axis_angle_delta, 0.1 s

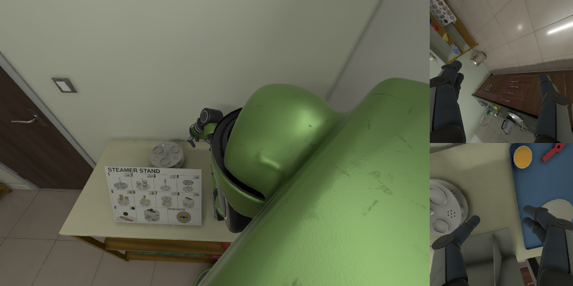R 436 -568 199, -2 -13 -99, -94 -33 6, 74, tips 0 -46 146, 12 45 147, -12 45 147. L 531 583 230, 50 31 -81, -87 19 -46, 126, tips 0 75 145, 12 -74 147, -12 -74 147. Base. Head -60 49. Camera 73 -68 932, 33 -57 -75, -87 -50 0

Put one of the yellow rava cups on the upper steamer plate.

right position: -7.1 -2.4 -1.8; rotation: -0.24 -0.05 -0.97 9.8; thumb: 0.0 0.0 -0.1; index: 0.0 0.0 0.0; middle: 0.0 0.0 0.0
